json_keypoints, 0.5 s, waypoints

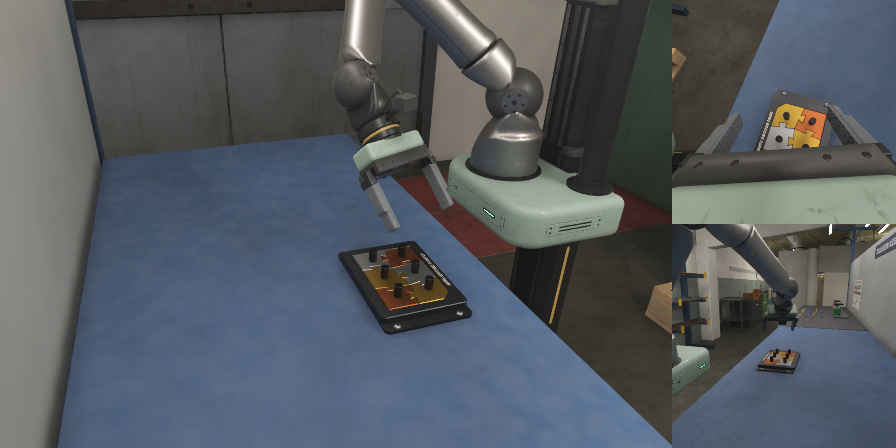R 396 291 144, -25 63 -74, 93 36 0, 110. Base. Camera 748 951 517, -28 -84 -47, -95 31 0
{"arm": {"points": [425.1, 215.5, 232.1, 335.3, 267.9, 143.9, 456.2, 314.5, 143.5]}, "base": [0.0, 0.0, 0.000]}

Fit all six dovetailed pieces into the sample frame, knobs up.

{"done": true}
